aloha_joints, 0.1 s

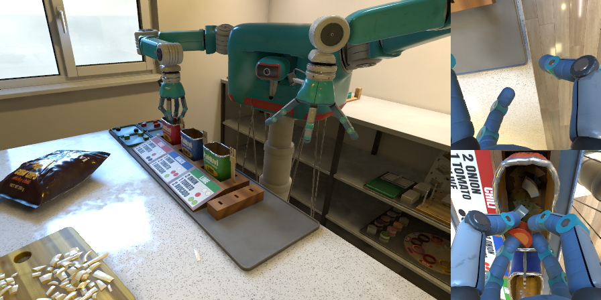R joints 71 59 -68 120 86 -87 -47, 384 -207 124, 1 1 -100, -54 84 0, 19, tips 0 -17 122, 12 0 121, 0 16 122, -16 0 122. L joints 102 81 -97 120 -73 74 -102, 391 300 209, 2 -4 -100, -92 -39 0, 40, tips 0 26 123, 95 0 110, 0 -26 123, -96 0 109. Torso joints 542. Base. Camera 976 567 449, -68 -60 -42, -67 74 2
[1.781, 1.418, -1.686, 2.096, -1.279, 1.298, -1.788, 0.31, 0.000, 0.026, 0.123, 0.095, 0.000, 0.110, 0.000, -0.026, 0.123, -0.096, 0.000, 0.109, 1.246, 1.034, -1.194, 2.101, 1.504, -1.521, -0.826, 0.15, 0.000, -0.017, 0.122, 0.012, 0.000, 0.121, 0.000, 0.016, 0.122, -0.016, 0.000, 0.122, 0.542, 0.000, 0.000, 0.000]

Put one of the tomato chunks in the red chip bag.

[1.781, 1.418, -1.686, 2.096, -1.279, 1.298, -1.788, 0.31, 0.000, 0.027, 0.123, 0.097, 0.000, 0.108, 0.000, -0.027, 0.123, -0.096, 0.000, 0.109, 1.246, 1.035, -1.193, 2.103, 1.504, -1.520, -0.826, 0.03, 0.000, -0.013, 0.121, 0.011, 0.000, 0.120, 0.000, 0.011, 0.120, -0.012, 0.000, 0.120, 0.542, 0.000, 0.000, 0.000]
